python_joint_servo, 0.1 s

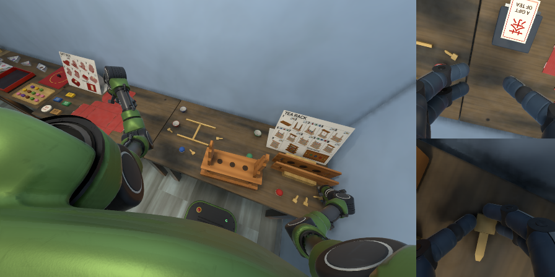R joints 49 15 61 36 -54 79, 455 -613 779, 6 -37 -93, -88 -45 12, 13, tips 0 -19 145, 12 6 145, -12 18 146. L joints 43 38 78 -27 -92 -134, 503 678 1086, 1 -8 -100, -11 99 -8, 36, tips 0 27 145, 12 -26 147, -12 -25 146. Torso joints 730. Base. Camera 97 24 1720, 48 17 -86, 33 -94 0
right.servo_j([0.856, 0.254, 1.059, 0.620, -0.940, 1.379])
right.gripper.move(0.013)
right.move_thumb(0.000, -0.019, 0.145)
right.move_index(0.012, 0.006, 0.145)
right.move_middle(-0.012, 0.018, 0.146)
left.servo_j([0.759, 0.666, 1.354, -0.479, -1.602, -2.340])
left.gripper.move(0.036)
left.move_thumb(0.000, 0.027, 0.145)
left.move_index(0.012, -0.026, 0.147)
left.move_middle(-0.012, -0.025, 0.146)
torso.move(0.730)
base.move(0.000, 0.000, 0.000)

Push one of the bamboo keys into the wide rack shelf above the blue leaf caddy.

right.servo_j([0.859, 0.262, 1.049, 0.621, -0.965, 1.394])
right.gripper.move(0.000)
right.move_thumb(0.000, -0.015, 0.144)
right.move_index(0.012, 0.005, 0.145)
right.move_middle(-0.012, 0.014, 0.145)
left.move_thumb(0.000, 0.028, 0.145)
left.move_index(0.012, -0.026, 0.146)
left.move_middle(-0.012, -0.026, 0.146)
